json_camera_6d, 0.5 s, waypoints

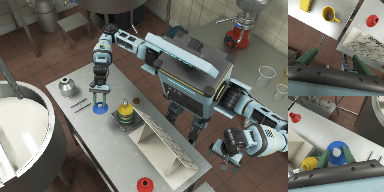R -257 46 1517, -8 95 30, -99 -11 8, 42. L 335 287 1141, -1 61 79, -79 -49 36, 110. Base. Camera 1411, 1 -61 -79
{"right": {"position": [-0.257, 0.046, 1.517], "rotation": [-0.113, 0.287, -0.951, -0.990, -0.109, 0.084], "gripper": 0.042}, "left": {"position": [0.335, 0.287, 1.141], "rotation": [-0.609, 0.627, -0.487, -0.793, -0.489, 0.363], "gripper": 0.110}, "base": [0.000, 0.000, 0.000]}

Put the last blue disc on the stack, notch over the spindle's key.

{"right": {"position": [-0.232, 0.020, 1.488], "rotation": [0.372, 0.222, -0.901, -0.892, 0.356, -0.280], "gripper": 0.030}, "left": {"position": [0.335, 0.288, 1.141], "rotation": [-0.609, 0.626, -0.487, -0.793, -0.488, 0.364], "gripper": 0.110}, "base": [0.000, -0.001, 0.000]}
